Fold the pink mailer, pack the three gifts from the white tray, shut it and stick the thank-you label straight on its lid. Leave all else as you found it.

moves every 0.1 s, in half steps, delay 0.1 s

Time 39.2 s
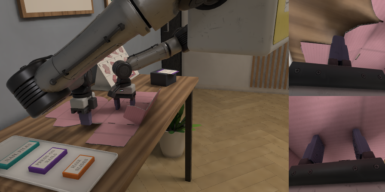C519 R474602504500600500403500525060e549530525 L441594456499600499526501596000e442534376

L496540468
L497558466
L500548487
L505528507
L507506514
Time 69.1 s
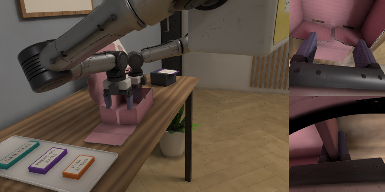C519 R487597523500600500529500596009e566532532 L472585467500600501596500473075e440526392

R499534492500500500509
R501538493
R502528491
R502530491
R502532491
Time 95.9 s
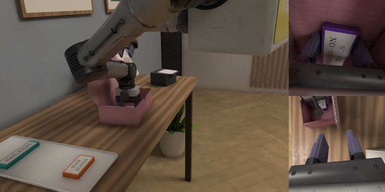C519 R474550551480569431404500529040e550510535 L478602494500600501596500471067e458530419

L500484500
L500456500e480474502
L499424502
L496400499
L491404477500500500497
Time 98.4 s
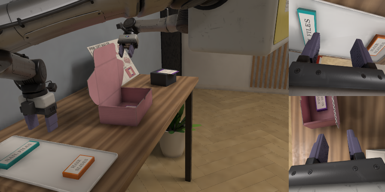C519 R474550551480569431404500529040e550511535 L413582421501600500595499468064e430505347

L420512483
L449508489
hold
hold
L502500501
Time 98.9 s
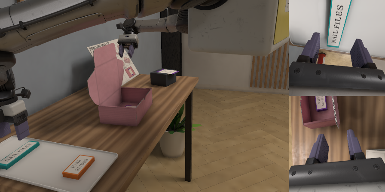C519 R474550551480569431404500529040e550511535 L394584417501600501595500468064e430506350

hold
L500512506
L504532517
L506552524500498500500
L505564519
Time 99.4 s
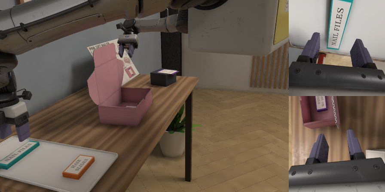C519 R474550551480569431404500529040e550511535 L395586418500600501595500468064e430508352

L501562511
L500548503
L500532500500500500467
L500518500
L500508500
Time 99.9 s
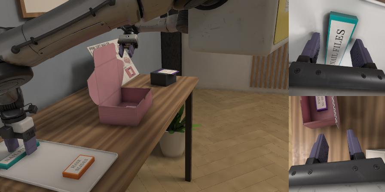C519 R474550551480569431404500529040e550511535 L395601421500600500595500469064e432516359

L500504500
hold
hold
hold
hold
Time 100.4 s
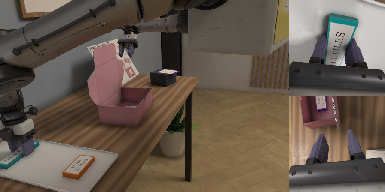C519 R474550551480569431404500529040e550511535 L395602421500600500595500469038e432517360

L500468500500500500490
L504436501e488460477
L523420504
L550424506
L586444512
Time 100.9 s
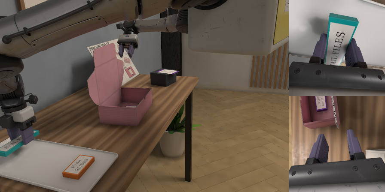C519 R474550551480569431404500529040e550510535 L399589422500600501595500469038e430510355

L612464519
L624476520
L625476522
L625476522e498498509
L624478526
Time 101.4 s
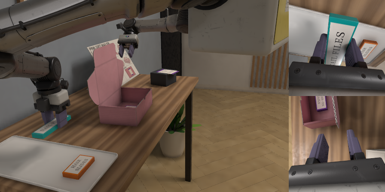C519 R474550551480569431404500529040e550510535 L428580426500600501595500469038e431507349

L622480535
L619484548498498499500
L608488562
L590492576
L565496596e508520611
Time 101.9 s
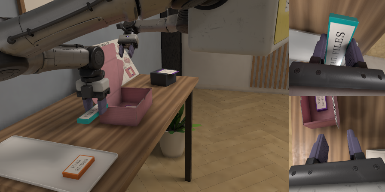C519 R474550551480569431404500529040e550510535 L458576438500600500595500470038e430511361

L547498612e515514622
L538498623e524514624
L538498623502498501500e533514619
L538498623e540508617
L536500622e548504614
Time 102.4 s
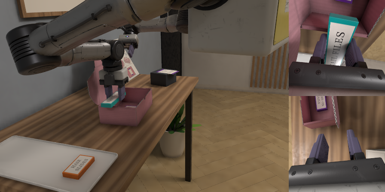C519 R474550551480569431404500529040e550511535 L471575468500600500596500470038e435516392

L534506618e555506606
L532516605e558510593
L521552572e552526562
L510584537e544540532
L502590510e534542510
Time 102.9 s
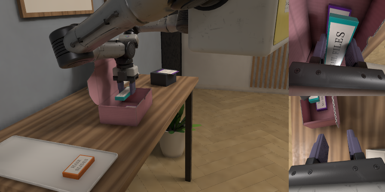C519 R474550551480569431404500529040e550511535 L478582494500600500596500471038e449519418

L498574499e524534502
L497550497e514524499
L496532499e508516499
L498518499e506508500
L500510500
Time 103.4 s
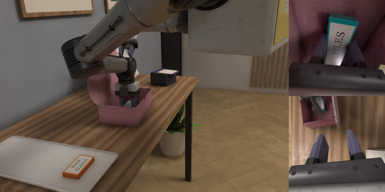C519 R474550551480569431404500529040e550511535 L478597495500600500596500470038e456527420

L500504500
hold
hold
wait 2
L498500499
hold
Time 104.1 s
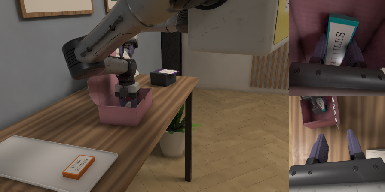C519 R474550551480569431404500529040e550510535 L478598495500600500596500470038e456527420

hold
hold
L500500500500498500514
hold
hold
hold
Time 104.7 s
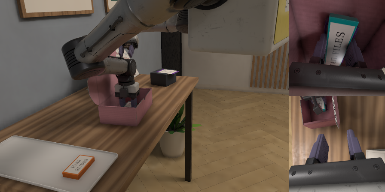C519 R474550551480569431404500529040e550510535 L478598494500600500596500471038e456527419

hold
hold
L500494500
L500468500
L498438499500500500522
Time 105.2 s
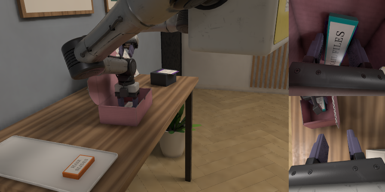C519 R474550551480569431404500529040e550510535 L478597494500600500596500471052e456527419

L495414491
L491410474
L480436436498502499500e443464444
L470468399
L461488379
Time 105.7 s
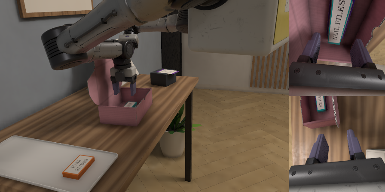C519 R474550551480569431404500529040e550511535 L476579488500600501596500471063e446518413

L461492376500502500500
L462494377
L463494375498502499500
L463498375e471478379
L462504377e481478377
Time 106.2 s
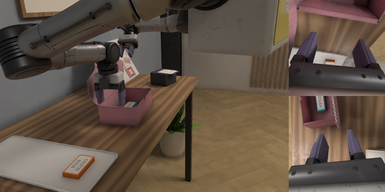C519 R474550551480569431404500529040e550511535 L465576453500600501595500469074e433515383

L461512379500502500500e490480374
L462520377e502482374
L464524378e511480378
L464522381
L462524380
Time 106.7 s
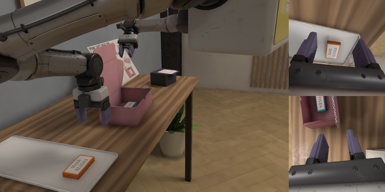C519 R474550551480569431404500529040e550510535 L455580421500600501595500468074e431510350

L464522384498502499500
L472518403
L480512431
L488506464
hold
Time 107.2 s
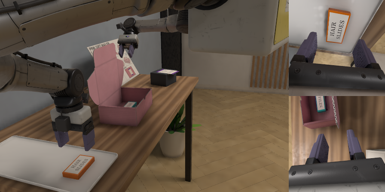C519 R474550551480569431404500529040e550511535 L448584397501600500595500468074e438503324

hold
hold
hold
L502522501
L500546503
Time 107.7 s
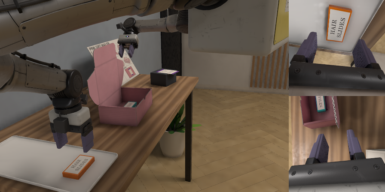C519 R474550551480569431404500529040e550511535 L448584396500600500595500468074e439503323

L502562504
L502564504
L502554501e496520520
L500538500502500501467
L498522499
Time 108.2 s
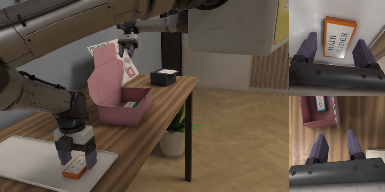C519 R474550551480569431404500529040e550511535 L448599397501600500595500467074e438509328

L500514497
L500506500
hold
hold
hold
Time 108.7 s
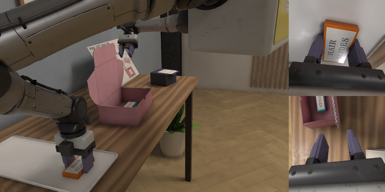C519 R474550551480569431404500529040e550510535 L448602397500600501595500468049e438511329

hold
L500468500500500500490
L502438504500500500490
L506422521
L513424547
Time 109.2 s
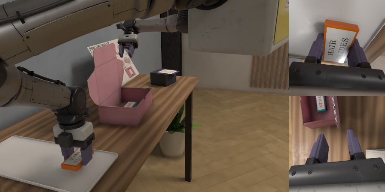C519 R474550551480569431404500529040e550510535 L448594397500600501595500468048e438508327

L526442582
L533462606e469518596
L536472619498498499500
L536472619
L537472617
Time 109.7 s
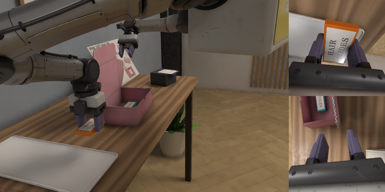C519 R474550551480569431404500529040e550511535 L455581422500600500595500468048e432509344

L537474617502500501500
L538478620
L538484620e510510626
L538492620500498500500e518508625
L536498619e529510621
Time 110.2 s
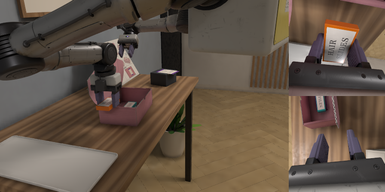C519 R474550551480569431404500529040e550511535 L464575450500600500595500469048e432514377

L538498620e537510617
L538500620502498501500e544508613
L539502619e552506609
L535508610e557506600
L526536584
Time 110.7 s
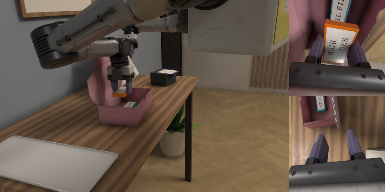C519 R474550551480569431404500529040e550511535 L475575485500600500596500470048e442516408

L516568553
L506578521
L500568506
L496550499
L498532499
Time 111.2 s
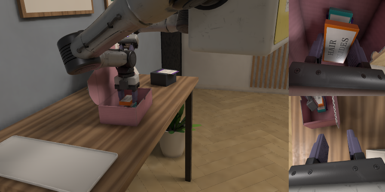C519 R474550551480569431404500529040e550511535 L479591495500600500596500470048e454523420

L498518499
L500510497500498500500
L498504499
hold
hold
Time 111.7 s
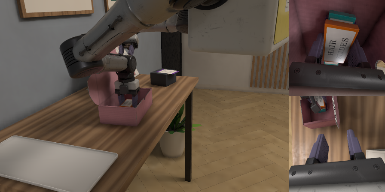C519 R474550551480569431404500529040e550511535 L478595494500600500596500471048e455526419

hold
R496510492 L500500500500500500514
R493520484 L500494500
R492522478500500497500 L500468500
R493518481 L498436496501500498500e474466497
R495510491 L493414484505500497500
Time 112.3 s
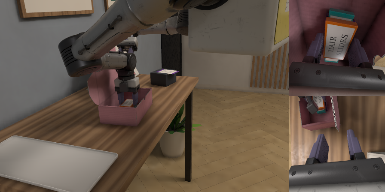C519 R473553548481570431404502529040e550513535 L479590494500600500596500471057e454525419

R498504496 L486408464511500496500
L476422433521500494500
R500502497498502499500 L466438406530500492500
L459448393536500488500
R500500500500500500500 L461448391536500488500
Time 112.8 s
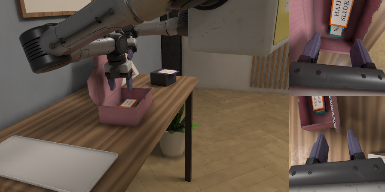C519 R473554547480569431404502529040e550514534 L473570479505598519596501471062e439517400

L462448393536500488500e464478329
L461446397537500487478
L451450406537502487500
L436454423539502488500
R500500500 L416464461540500487500
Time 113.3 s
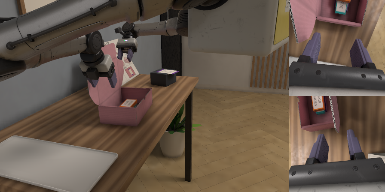C519 R473554547480570431404502529040e550514534 L461556453515585550596500471062e431511356

L404478493538500485500
L429500519527500489500
L464516527514498493500
L492516522
L499508510501500498500
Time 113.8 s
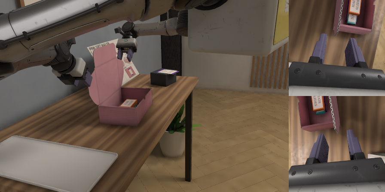C519 R473554547480570431404502529040e550514534 L444554453522570568596498471040e433509340

L500502500
hold
R500502497500500500490 L502502501500500500490
R494516485 L507516514
R490530471500500500484 L509530526500498500484
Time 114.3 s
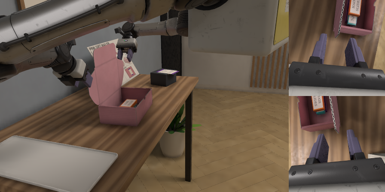C519 R473555547480570431404502529040e550514534 L445555454523569569596498471040e433510341

R490534465 L513534532
R492530470500500500475 L511530530500500500485
R494520479 L506520521
R496512489500500500481 L502510510500500500485
hold
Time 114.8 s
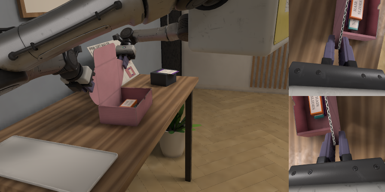C519 R470562539480570431404502529007e550519532 L447562461523569569596498471008e433516349

L500502500
hold
R501502498500502500500 L503502500500498500500
R507502498500516500500 L507502498499484502500
R512502495500532500500e570520525 L515502497499470502500
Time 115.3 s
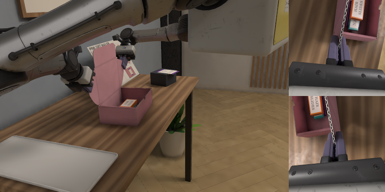C519 R470562539479570431405502530002e551519532 L447562461521569569596498473002e433516349

R522502490502548501500 L525502498497454500500e522546492
R526502485501558498500 L531502500497442500500e535574498
R530502480503570500500 L536504504497430500500e543588518
R530504473502580501500 L539504509499422502500e550596547
R527504471502580501500 L538504516500418503500e555598572
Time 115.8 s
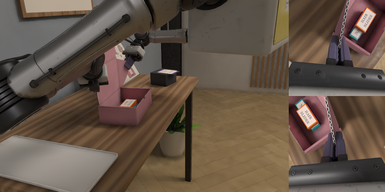C519 R475562536452570447426501568002e576526539 L453562460490570571599499515002e440529348

R521504468500574500500e576522493 L535504521500422500500e555588590
R514504468500570500500e548552470 L528502523500428500500
R508504465500570500500e529570456 L523504525500430500500
R507506464500570503500e510572451 L522504526502430501500
R504508464499568507500 L522506526503430505500
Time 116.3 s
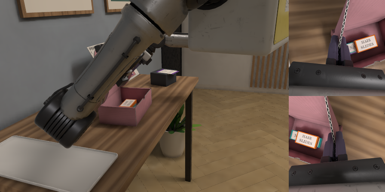C519 R480562527428569496494499600002e595535535 L462562465442568544560500580002e455550370

R503510466501564511500 L522508526506434508500
R510516472502550523500 L526514516510452516500
R520522480506528534500 L529522506512472529500e553526524
R524528486511512540500 L531528497513488537500e556536492
R526530491512504542500 L531530494512496539500e560540478
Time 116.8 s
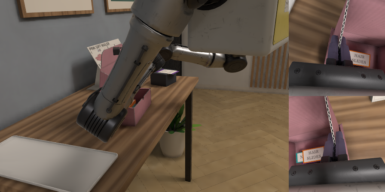C519 R483565520420553530536502593002e598554518 L468565470417552519521498598002e471559389

R524532494512500539500 L525532492510502537500e557538469
R521530497512498536500 L521530491510504535500e555532465
R518528497511496533500 L516528493507504532500e547526469
R514526499511496527500 L514526493507504529500e540520474
R508518499507498519500 L508518496506504518500e524514484
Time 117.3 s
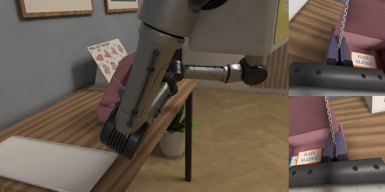C519 R489572519407520532533503594002e612564500 L474572468405520524524497597002e485568382

L504508498502502507500
R500502500
hold
hold
hold
L500500500501500498512
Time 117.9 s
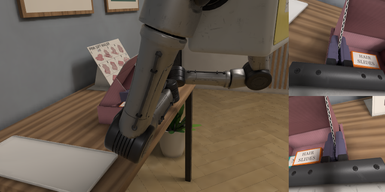C519 R489574519406514532532503595002e614567493 L474574467404513525525497597002e488570380

hold
hold
hold
hold
hold
L500500500498502499506
